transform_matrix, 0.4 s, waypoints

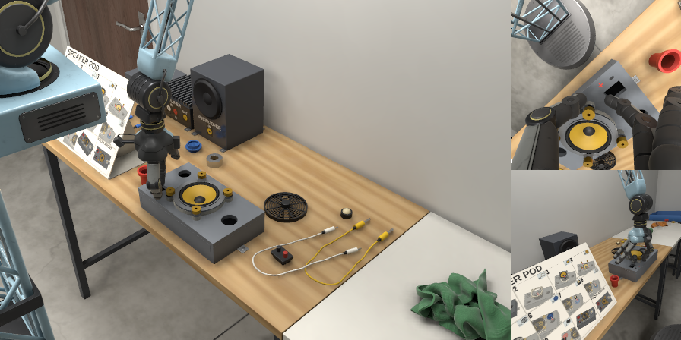R 376 114 108, -1 0 -100, 64 77 -1, 31, tips 0 -28 176, 30 122 159, 0 26 178, -30 125 157. Base. Camera -168 -977 996, 51 64 -58, 78 -62 0
matrix: -0.768 0.640 -0.011 0.376 0.640 0.768 -0.001 0.114 0.008 -0.008 -1.000 0.108; gripper: 0.031; thumb: 0.000 -0.028 0.176; index: 0.030 0.122 0.159; middle: 0.000 0.026 0.178; ring: -0.030 0.125 0.157
base: 0.000 0.000 0.000

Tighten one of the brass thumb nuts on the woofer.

matrix: -0.762 0.647 -0.011 0.393 0.647 0.762 0.009 0.083 0.015 0.000 -1.000 0.113; gripper: 0.029; thumb: 0.000 -0.027 0.176; index: 0.030 0.126 0.155; middle: 0.000 0.025 0.178; ring: -0.030 0.124 0.157
